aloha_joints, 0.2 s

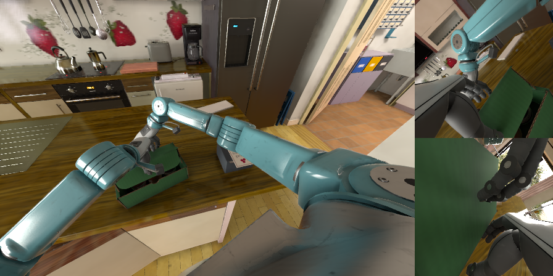R joints 69 11 -58 51 84 -69 -71, 581 -41 68, 21 2 -98, -8 100 0, 56, tips 15 11 124, 21 82 125, 4 82 125. L joints 54 13 -62 114 18 -90 51, 458 -34 140, 21 -8 -98, -90 37 -22, 72, tips 15 -2 124, 21 -89 126, 4 -90 125. Torso joints 472. Base. Head -32 43. Camera 96 -44 520, 63 -39 -68, -52 -85 0
[0.950, 0.219, -1.076, 1.984, 0.308, -1.565, 0.884, 0.75, 0.015, -0.002, 0.124, 0.021, -0.089, 0.126, 0.004, -0.090, 0.125, 1.197, 0.196, -1.008, 0.899, 1.472, -1.206, -1.233, 0.58, 0.015, 0.011, 0.124, 0.021, 0.082, 0.125, 0.004, 0.082, 0.125, 0.472, 0.000, 0.000, 0.000, -0.552, 0.744]

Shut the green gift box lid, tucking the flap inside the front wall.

[0.940, 0.224, -1.080, 1.967, 0.298, -1.538, 0.879, 0.73, 0.014, -0.005, 0.124, 0.021, -0.090, 0.126, 0.004, -0.090, 0.125, 1.197, 0.195, -1.009, 0.898, 1.474, -1.209, -1.237, 0.58, 0.015, 0.011, 0.124, 0.021, 0.083, 0.125, 0.004, 0.083, 0.125, 0.472, 0.000, 0.000, 0.000, -0.552, 0.744]
